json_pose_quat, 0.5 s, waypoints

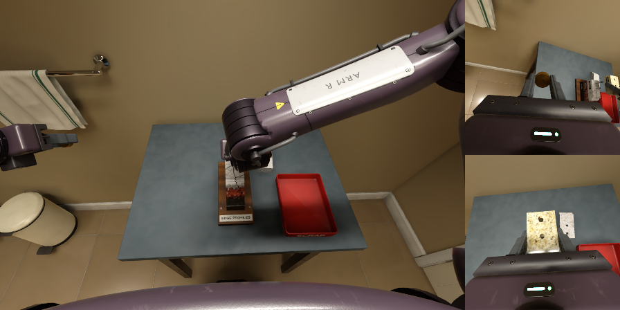R 502 -37 179, 68 0 -73, 1 -100 1, 56. L 441 366 286, 68 -18 -71, 2 -96 27, 29. Base. Head -2 53. Camera 128 3 634, 60 -2 -80, -4 -100 0
{"right": {"position": [0.502, -0.037, 0.179], "rotation": [0.001, 0.931, 0.005, 0.364], "gripper": 0.056}, "left": {"position": [0.441, 0.366, 0.286], "rotation": [0.122, 0.922, 0.060, 0.362], "gripper": 0.029}, "base": [0.000, 0.000, 0.000], "head": [-0.036, 0.925]}

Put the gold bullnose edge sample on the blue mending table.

{"right": {"position": [0.542, -0.147, 0.144], "rotation": [0.002, 0.932, 0.003, 0.363], "gripper": 0.046}, "left": {"position": [0.442, 0.363, 0.286], "rotation": [0.121, 0.922, 0.060, 0.362], "gripper": 0.000}}
